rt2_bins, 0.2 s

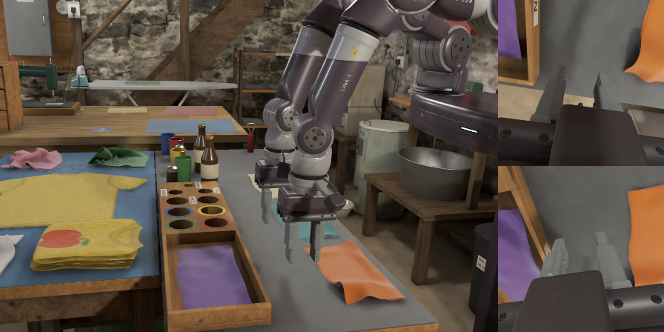R 488 -72 99, 1 0 -100, -100 0 -1, 36. L 486 110 100, 0 0 -100, -100 0 0, 36. Base. Camera 749 837 486, -20 -94 -28, -98 20 3

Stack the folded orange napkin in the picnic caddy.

0 103 128 127 128 128 128 158 103 129 127 128 128 128 157 128 128 128
